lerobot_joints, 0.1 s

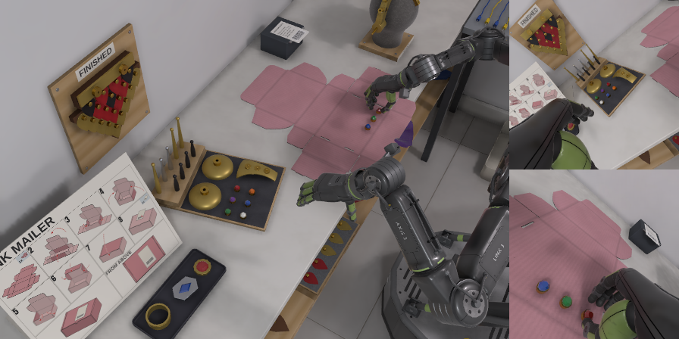R joints 60 38 -70 115 35 -87 70, 485 -115 27, -1 0 -100, 100 0 -1, 25, tips 16 31 123, 21 69 125, 4 72 125, -12 72 122, -27 74 109. L joints 7 77 27 115 78 -91 19, 396 442 218, 0 0 -100, -100 0 0, 96, tips 15 12 123, 21 -106 124, 4 -106 125, -13 -107 122, -28 -104 102. Torso joints 324. Base. Camera 147 1163 1262, 34 -54 -77, -85 -53 0
{"right_j1.pos": 60.5, "right_j2.pos": 38.0, "right_j3.pos": -70.1, "right_j4.pos": 115.4, "right_j5.pos": 34.8, "right_j6.pos": -87.2, "right_j7.pos": 69.5, "right_grip.pos": 26, "right_thumb_x.pos": 15.7, "right_thumb_y.pos": 30.8, "right_thumb_z.pos": 122.6, "right_index_x.pos": 21.0, "right_index_y.pos": 69.0, "right_index_z.pos": 124.9, "right_middle_x.pos": 4.1, "right_middle_y.pos": 71.9, "right_middle_z.pos": 124.6, "right_ring_x.pos": -12.4, "right_ring_y.pos": 71.6, "right_ring_z.pos": 121.8, "right_little_x.pos": -27.5, "right_little_y.pos": 74.0, "right_little_z.pos": 109.3, "left_j1.pos": 6.7, "left_j2.pos": 77.1, "left_j3.pos": 27.1, "left_j4.pos": 114.9, "left_j5.pos": 78.3, "left_j6.pos": -91.2, "left_j7.pos": 18.6, "left_grip.pos": 100, "left_thumb_x.pos": 15.0, "left_thumb_y.pos": 12.0, "left_thumb_z.pos": 123.1, "left_index_x.pos": 21.1, "left_index_y.pos": -105.6, "left_index_z.pos": 124.2, "left_middle_x.pos": 3.9, "left_middle_y.pos": -106.2, "left_middle_z.pos": 125.3, "left_ring_x.pos": -12.6, "left_ring_y.pos": -106.9, "left_ring_z.pos": 121.5, "left_little_x.pos": -28.1, "left_little_y.pos": -104.4, "left_little_z.pos": 102.2, "t1.pos": 323.5, "forward.pos": 0.0, "left.pos": 0.0, "turn_left.pos": 0.0}

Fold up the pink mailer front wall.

{"right_j1.pos": 59.3, "right_j2.pos": 38.0, "right_j3.pos": -70.7, "right_j4.pos": 114.8, "right_j5.pos": 33.4, "right_j6.pos": -86.1, "right_j7.pos": 69.8, "right_grip.pos": 34, "right_thumb_x.pos": 14.7, "right_thumb_y.pos": 21.8, "right_thumb_z.pos": 124.6, "right_index_x.pos": 20.9, "right_index_y.pos": 71.3, "right_index_z.pos": 125.9, "right_middle_x.pos": 4.1, "right_middle_y.pos": 71.1, "right_middle_z.pos": 125.5, "right_ring_x.pos": -12.4, "right_ring_y.pos": 71.9, "right_ring_z.pos": 121.8, "right_little_x.pos": -27.4, "right_little_y.pos": 73.8, "right_little_z.pos": 109.3, "left_j1.pos": 6.7, "left_j2.pos": 77.2, "left_j3.pos": 26.9, "left_j4.pos": 114.8, "left_j5.pos": 78.4, "left_j6.pos": -91.1, "left_j7.pos": 18.6, "left_grip.pos": 100, "left_thumb_x.pos": 15.0, "left_thumb_y.pos": 11.9, "left_thumb_z.pos": 123.1, "left_index_x.pos": 21.1, "left_index_y.pos": -105.6, "left_index_z.pos": 124.2, "left_middle_x.pos": 3.9, "left_middle_y.pos": -106.2, "left_middle_z.pos": 125.3, "left_ring_x.pos": -12.6, "left_ring_y.pos": -106.9, "left_ring_z.pos": 121.5, "left_little_x.pos": -28.1, "left_little_y.pos": -104.4, "left_little_z.pos": 102.2, "t1.pos": 323.5, "forward.pos": 0.0, "left.pos": -0.1, "turn_left.pos": 0.0}
